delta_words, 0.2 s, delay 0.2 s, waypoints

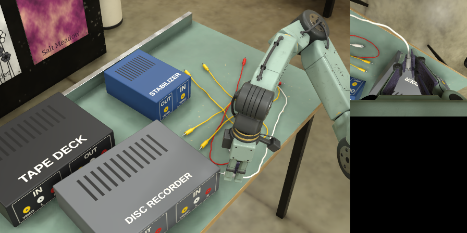R 139 902 719, -10 100 0, -16 -1 -99, 10. Base. Camera 1038, -1 70 72, 100 1 0

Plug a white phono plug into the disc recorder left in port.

R left 20 down 20 near 40 tipnear 3 cw 16 tipleft 2 close 10 B500500500
